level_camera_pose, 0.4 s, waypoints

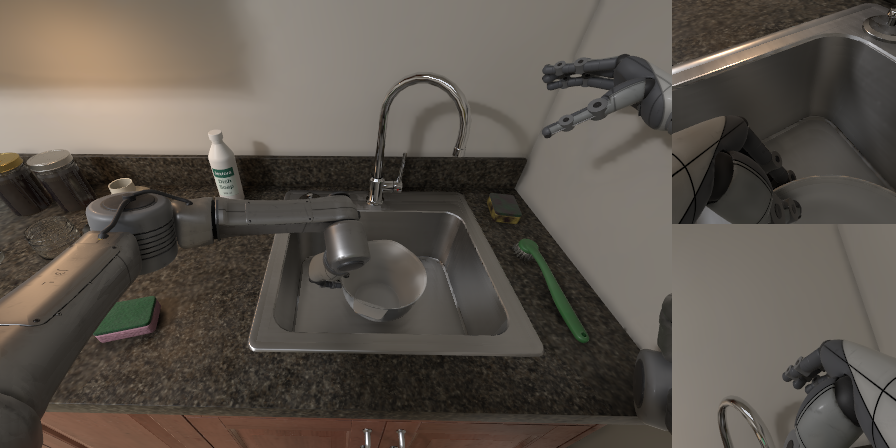R 346 159 495, -78 42 46, 29 -41 86, 104, tips 9 -10 133, 25 112 135, 7 113 135, -11 113 131. L 10 592 496, 42 84 34, 90 -37 -21, 0, tips 16 -38 134, 26 -54 136, 7 -55 135, -11 -52 131. Camera 1431, 0 65 76, 100 0 0
R587540374422542546529459586104t500500500i500500500m500500500r500500500 L502648374542584534590463479000t500500500i500500500m500500500r500500500

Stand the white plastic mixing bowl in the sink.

R586540374422542547529458586104 L502647374543584534590463479007t500504499i501493499m500494500r500494500
